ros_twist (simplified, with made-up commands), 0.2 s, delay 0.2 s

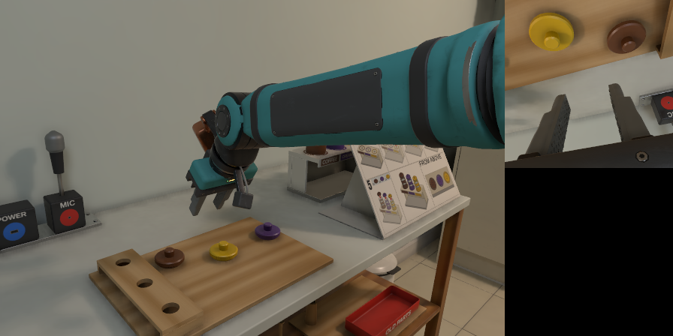R 564 -214 950, 54 -19 -82, 33 95 0, 42. Camera 114 316 1249, 52 -79 -31, -83 -56 2

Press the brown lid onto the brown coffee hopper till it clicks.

twist: {linear: {x: 0.016, y: 0.058, z: -0.038}, angular: {x: 0.01, y: -0.02, z: 0.05}}
gripper: {position: 0.042}
